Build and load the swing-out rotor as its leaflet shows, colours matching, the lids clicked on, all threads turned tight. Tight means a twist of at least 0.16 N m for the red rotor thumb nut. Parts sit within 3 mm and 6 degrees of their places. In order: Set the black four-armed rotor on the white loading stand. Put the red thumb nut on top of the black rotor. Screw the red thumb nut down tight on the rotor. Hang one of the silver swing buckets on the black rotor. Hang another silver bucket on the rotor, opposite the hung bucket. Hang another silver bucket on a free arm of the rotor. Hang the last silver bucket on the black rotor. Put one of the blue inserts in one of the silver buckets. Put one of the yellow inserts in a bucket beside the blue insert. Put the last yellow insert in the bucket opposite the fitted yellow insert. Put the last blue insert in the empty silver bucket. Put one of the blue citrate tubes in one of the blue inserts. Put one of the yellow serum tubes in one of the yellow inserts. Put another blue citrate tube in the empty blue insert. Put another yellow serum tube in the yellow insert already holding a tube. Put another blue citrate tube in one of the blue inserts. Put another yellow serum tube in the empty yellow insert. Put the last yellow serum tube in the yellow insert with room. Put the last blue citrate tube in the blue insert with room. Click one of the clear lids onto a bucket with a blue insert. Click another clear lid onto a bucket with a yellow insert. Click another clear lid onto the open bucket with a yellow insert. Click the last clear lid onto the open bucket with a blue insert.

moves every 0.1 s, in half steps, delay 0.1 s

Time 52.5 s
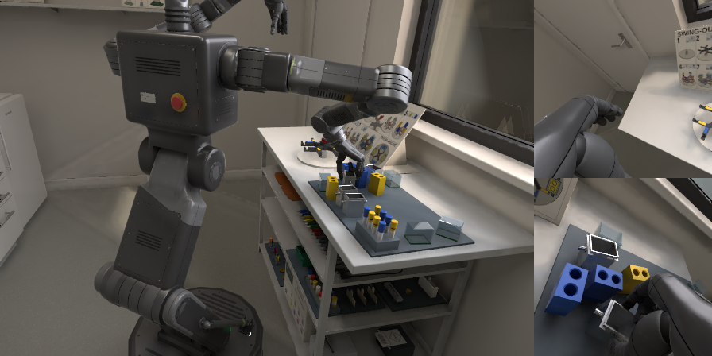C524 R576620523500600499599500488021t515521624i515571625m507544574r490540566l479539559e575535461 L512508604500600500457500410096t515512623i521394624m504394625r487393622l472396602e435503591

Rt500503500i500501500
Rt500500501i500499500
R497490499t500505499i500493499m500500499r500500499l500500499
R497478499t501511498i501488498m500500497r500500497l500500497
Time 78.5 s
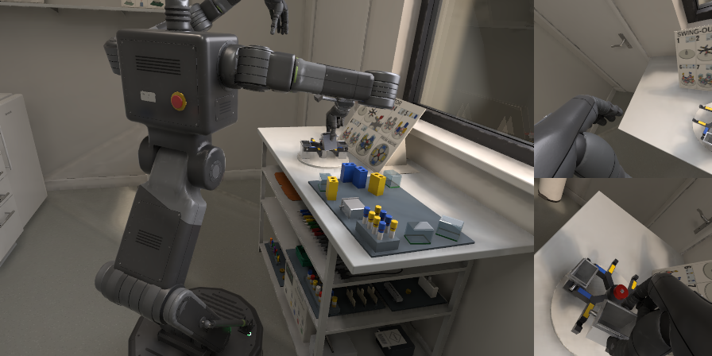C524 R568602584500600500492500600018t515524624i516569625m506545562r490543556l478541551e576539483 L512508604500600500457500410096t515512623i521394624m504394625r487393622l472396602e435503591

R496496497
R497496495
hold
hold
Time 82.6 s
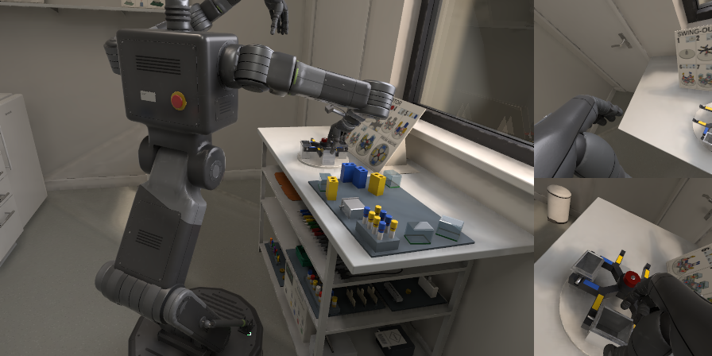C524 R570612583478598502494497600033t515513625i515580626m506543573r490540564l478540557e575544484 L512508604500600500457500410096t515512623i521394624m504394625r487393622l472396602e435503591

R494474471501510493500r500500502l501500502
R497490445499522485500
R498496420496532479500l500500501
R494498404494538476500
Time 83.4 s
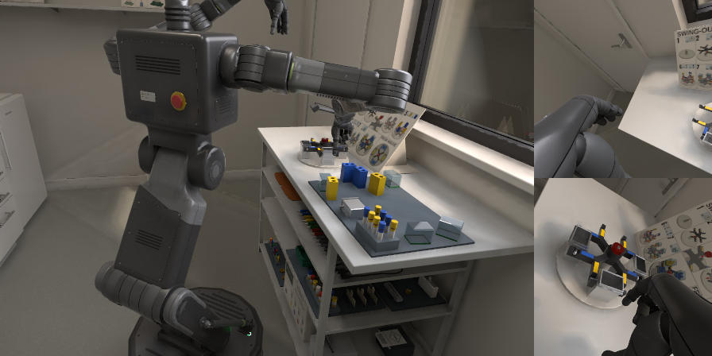C524 R570608552507600499537498593044t515506625i515587626m506543574r490540566l478539560e574535456 L512508604500600500457500410096t515512623i521394624m504394625r487393622l472396602e435503591

R498498373481556467500
R500498372478558471500
R499500370475558472500
R501500369471558474500
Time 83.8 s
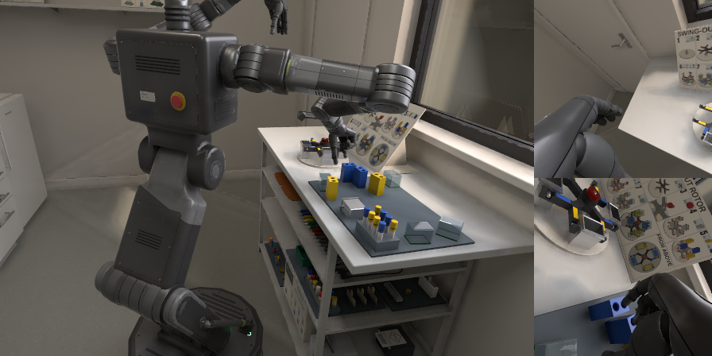C524 R570607529522596483566498575044t515506625i515587626m506543574r490540566l478539560e572533450 L512508604500600500457500410096t515512623i521394624m504394625r487393622l472396602e435503591

R502502371469556478500
R503506373466556482500
R503514377465554484500
R503526395468548490500
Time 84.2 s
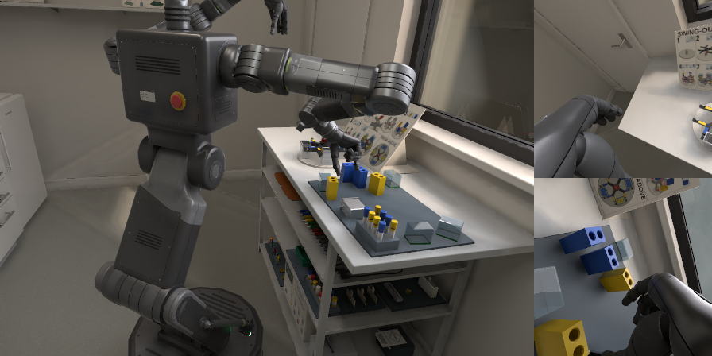C524 R571608502523587456589499545044t515506625i515587626m506543574r490540566l478539560e571534449 L512508604500600500457500410096t515512623i521394624m504394625r487393622l472396602e435503591

R502546416474538493500
R500552444482526496500
R500544469487514497500e507516523
R498526487
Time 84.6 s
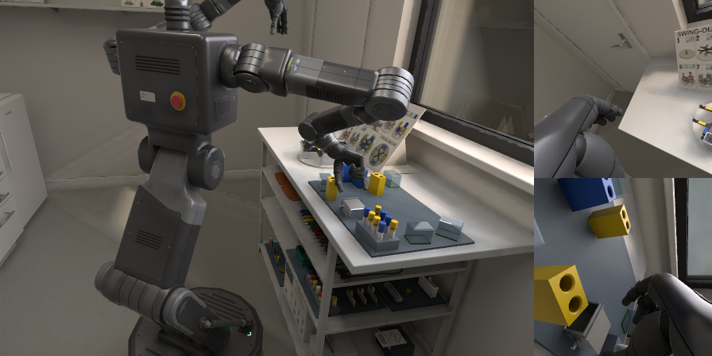C524 R571616486515578439597500523044t515506625i515587626m506543574r490540566l478539560e572537452 L512508604500600500457500410096t515512623i521394624m504394625r487393622l472396602e435503591

hold
R496502497
hold
hold
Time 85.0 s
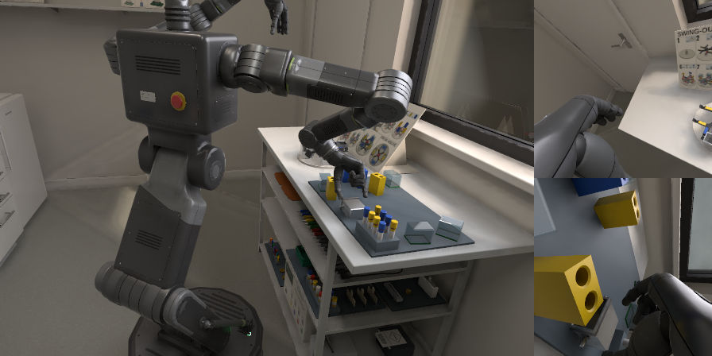C524 R571619486514576437597500522044t515506625i515587626m506543574r490540566l478539560e572538453 L512508604500600500457500410096t515512623i521394624m504394625r487393622l472396602e435503591

R498498501
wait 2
R498502501
R498508501
R497514499
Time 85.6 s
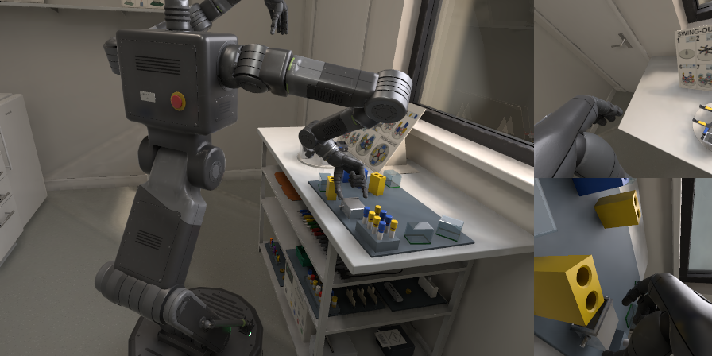C524 R571619486514576437597500522044t515506625i515587626m506543574r490540566l478539560e572538454 L512508604500600500457500410096t515512623i521394624m504394625r487393622l472396602e435503591

R497518499
R497520499
R498518501
R498512501
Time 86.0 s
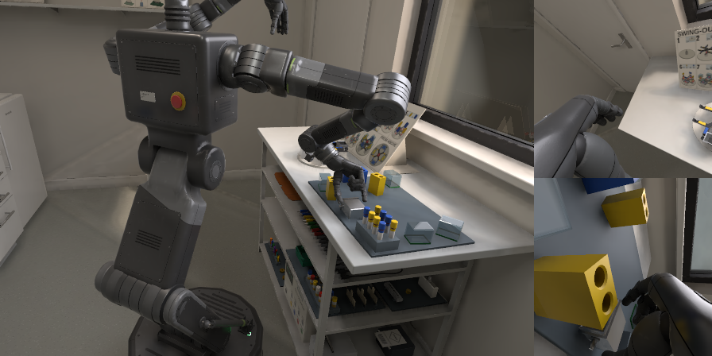C524 R571623486514576437597500522044t515506625i515587626m506543574r490540566l478539560e573540456 L512508604500600500457500410096t515512623i521394624m504394625r487393622l472396602e435503591

R498506501
R497502499
hold
hold
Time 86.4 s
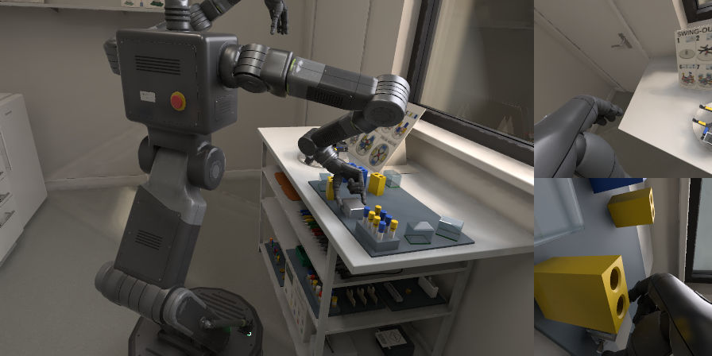C524 R571625486514576437597500522044t515506625i515587626m506543574r490540566l478539560e573541456 L512508604500600500457500410096t515512623i521394624m504394625r487393622l472396602e435503591

Rt500504500i500496500
hold
Rt500504500
Rt500504500i500496500
Ri500496500
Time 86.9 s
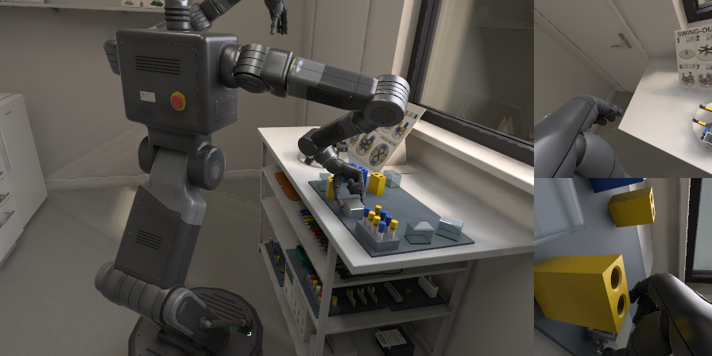C524 R571625486514576437597500522038t515511625i515583626m506543574r490540566l478539560e573541456 L512508604500600500457500410096t515512623i521394624m504394625r487393622l472396602e435503591

Rt500503500i500496500
Rt500503500i500495500
Rt500504500i500495500
Rt500499500i500499500
Rt500506499i500494499m500500499r500500499l501500499
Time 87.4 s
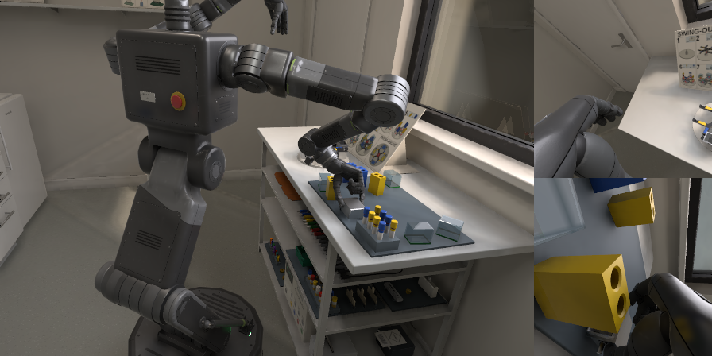C524 R571625486514576437597500522032t515513625i515577626m506543574r490540566l478539560e573541456 L512508604500600500457500410096t515512623i521394624m504394625r487393622l472396602e435503591

Rt501514498i501487497m500500497r500500497l501500497
Rt502520497i502481496
Rt501519497m500500497r500500497l501500497
Rt501520496i502481496m500500497r500500497
Rm500500497r500500497l500500498
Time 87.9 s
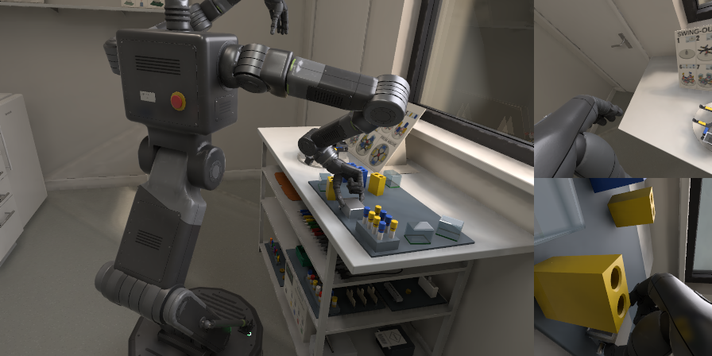C524 R571625486514576437597500522029t515516624i515576625m506543570r490540562l479539556e573541456 L512508604500600500457500410096t515512623i521394624m504394625r487393622l472396602e435503591

Rm500500497r500500497l500500498
hold
Rt501519497m500500497r500501497l500501498
R498494501502500499500
R500488500504500500500m500500497l500501498
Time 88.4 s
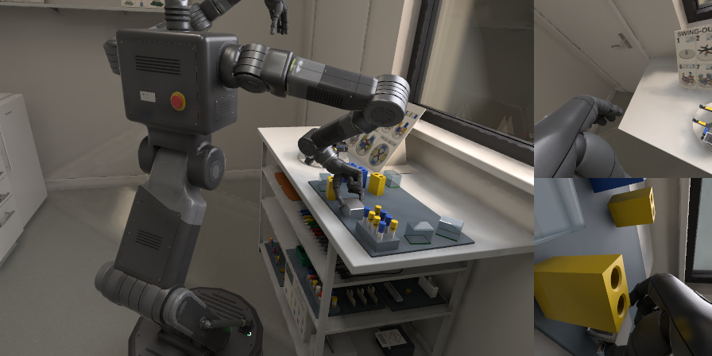C524 R571625486514576437597500522029t515516624i515576625m506544566r490541558l479540553e573541456 L512508604500600500457500410096t515512623i521394624m504394625r487393622l472396602e435503591

R503478501513502503500m500501498r499501498
R508470503525504505500
R515462503540506509500
R521458505552506509500m500501499r500502499l500501499
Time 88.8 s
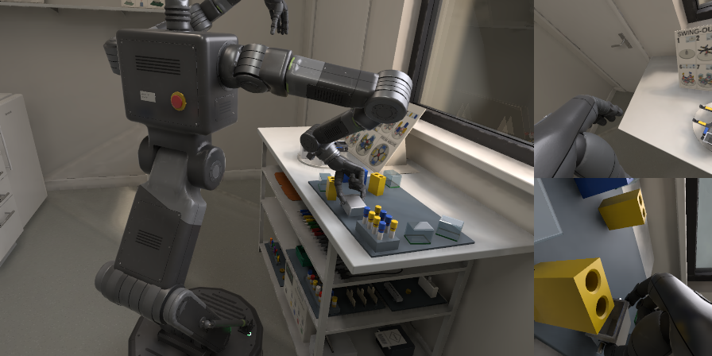C524 R573620487510586450598500520030t515515624i515576625m506544563r490542556l478540551e571533447 L512508604500600500457500410096t515512623i521394624m504394625r487393622l472396602e435503591

R525462505562508511500
R525470505566508511500
R525480505568508510500
R526490507570508509500
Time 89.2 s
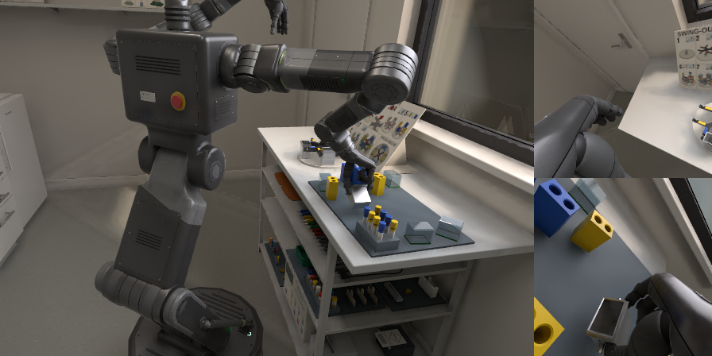C524 R577616489502599485599500516030t515515624i515576625m506545563r490543556l478541551e560518429 L512508604500600500457500410096t515512623i521394624m504394625r487393622l472396602e435503591

R528498506572508508500e441478438
R528502506572510508500e443504437
R525506505569508507500e440538436
R524508503566508507500e434570437
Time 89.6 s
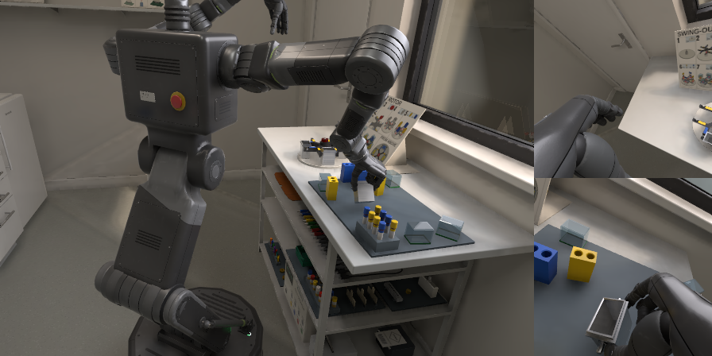C524 R583615492497594533600500509030t515515624i515576625m506545563r490543556l478541551e548518416 L512508604500600500457500410096t515512623i521394624m504394625r487393622l472396602e435503591

R520512503561508505500e428594438
R515510503553506502500e415616443 Le504500498
R510508506537504501500e422606461
R507506505525504501500
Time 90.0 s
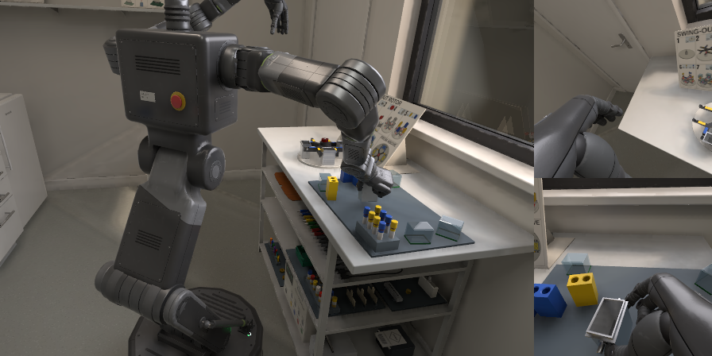C524 R587617494497574567600500505030t515515624i515576625m506545563r490543556l478541551e533538405 L512508604500600500457500410096t515512623i521394624m504394625r487393622l472396602e435503591

R503502505512502501500
R501500502504500500500
hold
hold
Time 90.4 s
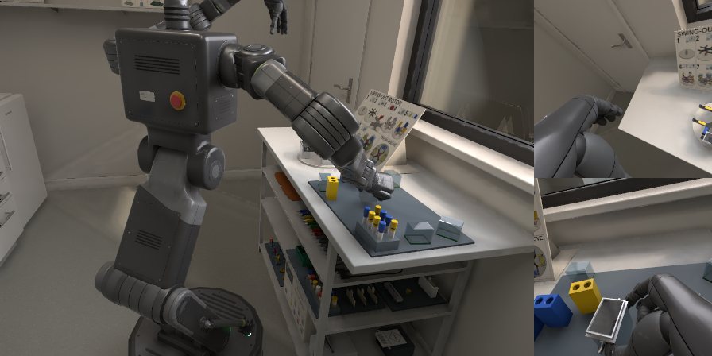C524 R588618495497568573600500504030t515515624i515576625m506545563r490543556l478541551e528544404 L512508604500600500457500410096t515512623i521394624m504394625r487393622l472396602e435503591

hold
hold
hold
R500498504
hold
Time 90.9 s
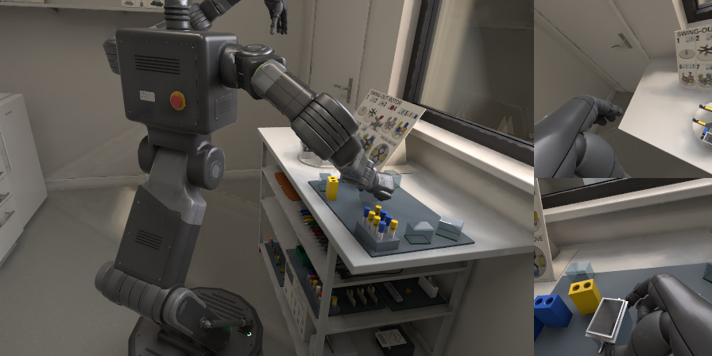C524 R588618495497568573600500504030t515516624i515576625m506545563r490543556l478541551e529544404 L512508604500600500457500410096t515512623i521394624m504394625r487393622l472396602e435503591

R500498504
hold
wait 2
R498498501501500502500
R500502500504502503500
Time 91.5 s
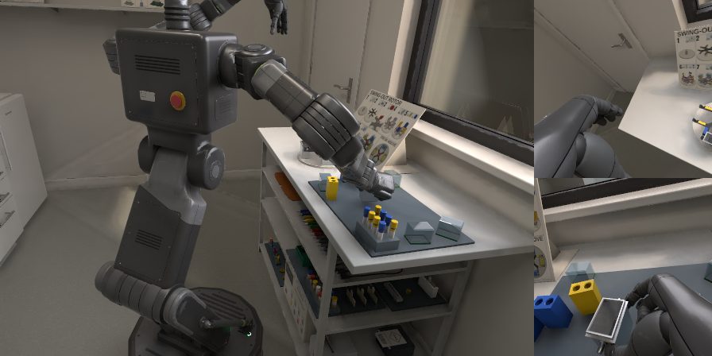C524 R588618496497568573600500504030t515516624i515576625m506545563r490543556l478541551e529544405 L512508604500600500457500410096t515512623i521394624m504394625r487393622l472396602e435503591

R501508502505502504500
R501512502
R501512502503500501500
R498512501
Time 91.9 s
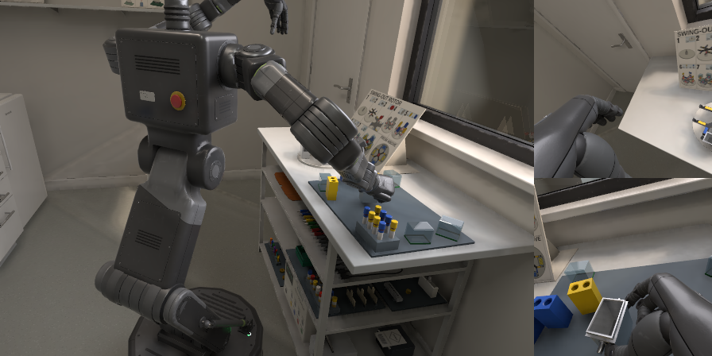C524 R588620496496566575600502503030t515516624i515576625m506545563r490543556l478541551e528547405 L512508604500600500457500410096t515512623i521394624m504394625r487393622l472396602e435503591

R498508501
R498504501
hold
hold
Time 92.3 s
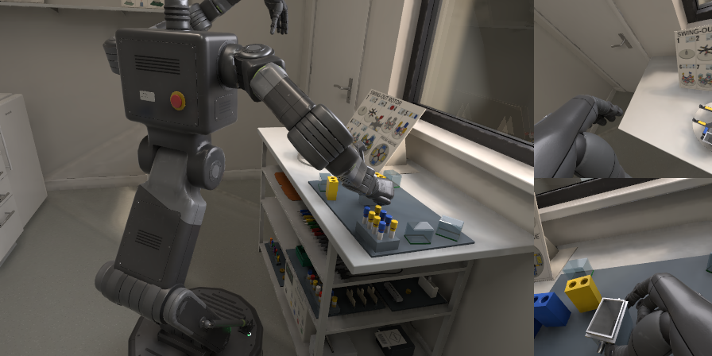C524 R588622496497566575600502503030t515516624i515576625m506545563r490543556l478541551e527549405 L512508604500600500457500410096t515512623i521394624m504394625r487393622l472396602e435503591

R498498501
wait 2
Rt501510499i501490499
R498498501t501500500i500499500
Rt500499500i500501500
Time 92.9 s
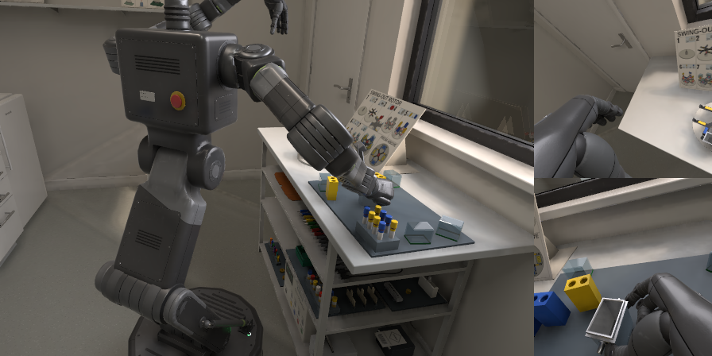C524 R588622495497566575600502503031t515515624i515577625m506545563r490543556l478541551e527549405 L512508604500600500457500410096t515512623i521394624m504394625r487393622l472396602e435503591

Rt500499500i500501500
R499498503t500499500i500502500
Rt500498500i500502500
Rt500493500i500508500m500499504r500498504l500499503
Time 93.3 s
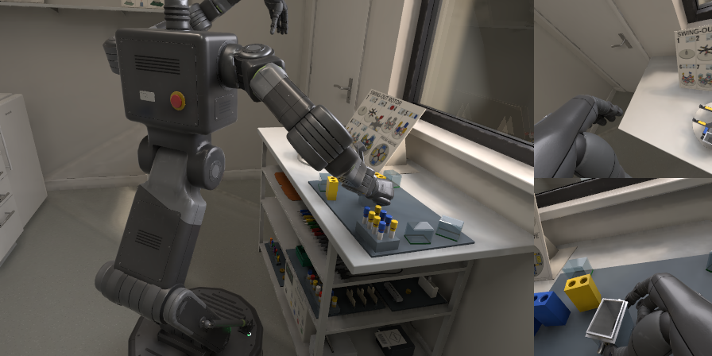C524 R588622496497566575600502503036t514512624i515579625m506545563r490543556l478541551e527549405 L512508604500600500457500410096t515512623i521394624m504394625r487393622l472396602e435503591

Ri500507500m500498507
Rt501496500m500498507r500498507l501498506
Rm500500506r500500504l501499503
Rt500501500m500500505r500500504
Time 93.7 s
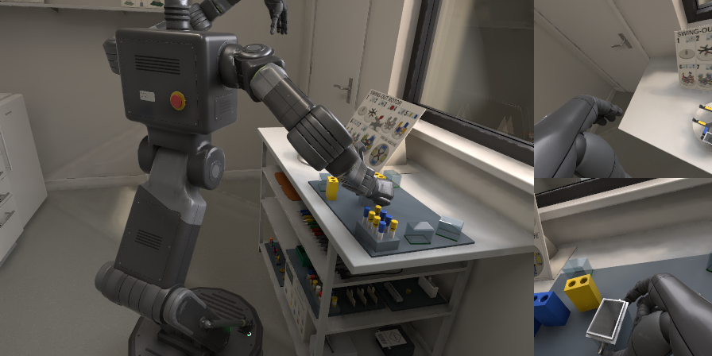C524 R588622496497566575600502503043t515507624i515586625m506543572r490541563l479539556e527549405 L512508604500600500457500410096t515512623i521394624m504394625r487393622l472396602e435503591

R498500501t500501500l500500502
Rr500500502l500500503
Rr500500502l500500502
Rl501500502
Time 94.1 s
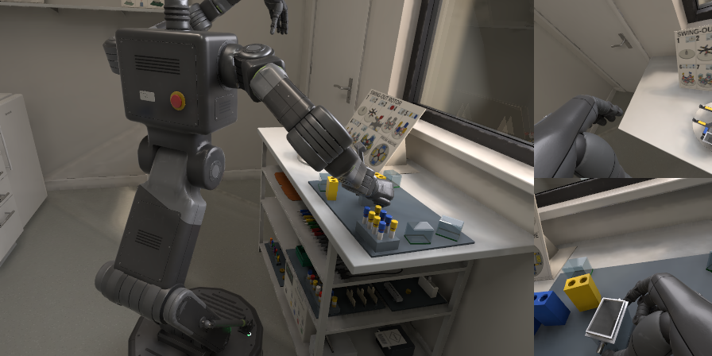C524 R588622495497566575600502503042t515508624i515586625m506543574r490541566l478539559e527550405 L512508604500600500457500410096t515512623i521394624m504394625r487393622l472396602e435503591

Rr500499501
R499490503
R499478503
R498458501
R500442500498498501500
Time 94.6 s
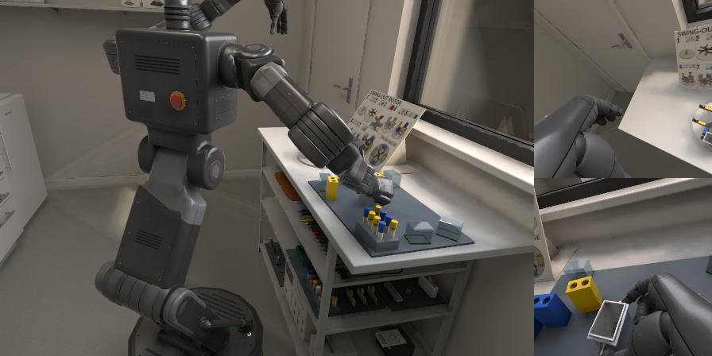C524 R588618495497566575600502503042t515508624i515586625m506543574r490540566l479539560e528546404 L512508604500600500457500410096t515512623i521394624m504394625r487393622l472396602e435503591

R499442503496490500500t500505500i500495500
R501458506493478499500
R502478508487464497500i500496500
R505490509484450495500t500506500i500494500r500500499l500500499
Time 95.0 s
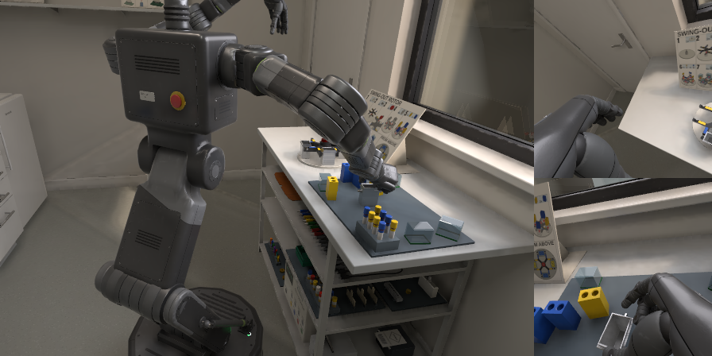C524 R588610496487570571599502516035t515512624i515581625m506543574r490540566l479539560e533533405 L512508604500600500457500410096t515512623i521394624m504394625r487393622l472396602e435503591

R505494511480438492500t500501500i500499500r499500500l500499500e558456534 Le505500497
R504496512478432489500t500504500i500496500r500500499l500500499e560458539
R500494513478430487500t500499500i500502500r500500501l500500501e561468545
R500496513477428482500
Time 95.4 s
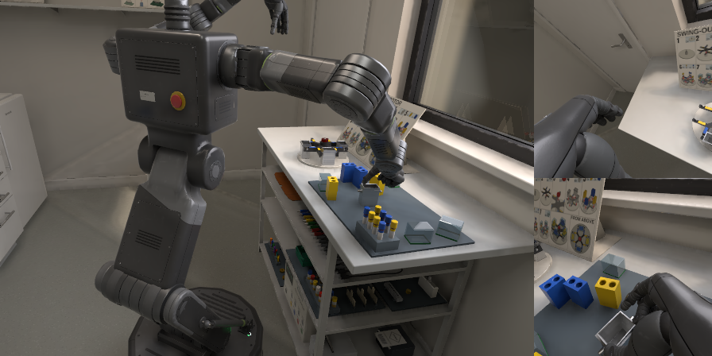C524 R588610497465580548581501558030t515515624i515578625m506543574r490540566l479539559e545525413 L512508604500600500457500410096t515512623i521394624m504394625r487393622l472396602e435503591

R500496513481428480500t500498500
R498496514485428479500
R497498513488428477500l500500499
R497500511490428476500e533516535
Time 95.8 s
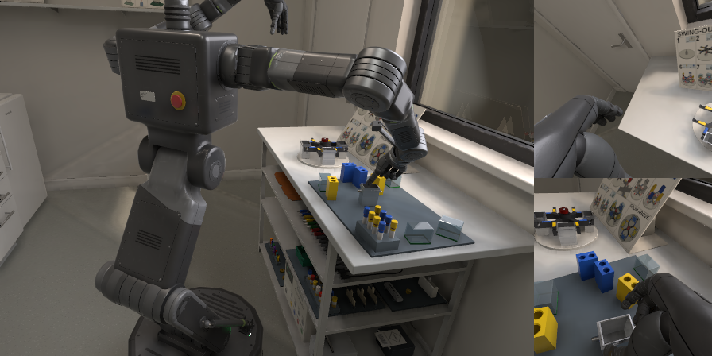C524 R588610498460590519543500590033t515514624i515580625m506543574r490540567l479539560e554524421 L512508604500600500457500410096t515512623i521394624m504394625r487393622l472396602e435503591

R496500509493434477500
R496498509496442479500
R494498505499456485500
R496498505499470489500
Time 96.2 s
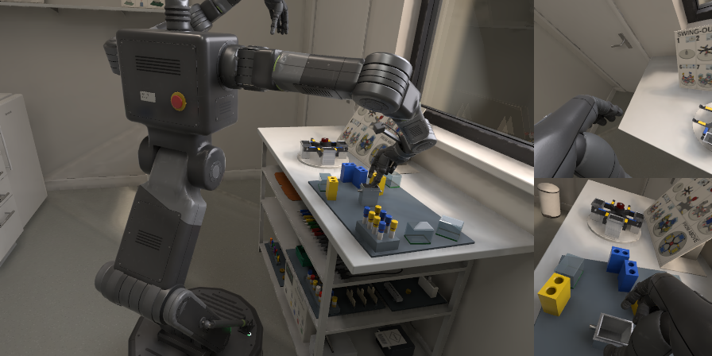C524 R588611499471596501502500600033t515513624i515580625m506543574r490540567l478539559e559527426 L512508604500600500457500410096t515512623i521394624m504394625r487393622l472396602e435503591

R496498502499484494500
hold
hold
hold
